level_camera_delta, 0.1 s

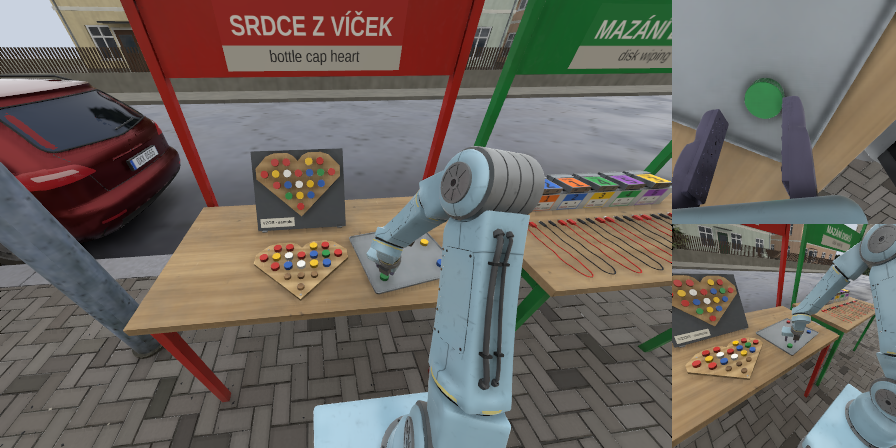R 188 602 506, 22 94 26, 77 -1 -63, 42. Base. Camera 658, 0 62 79, 100 0 0

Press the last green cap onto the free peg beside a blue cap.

R500500500500500500500 B500500500
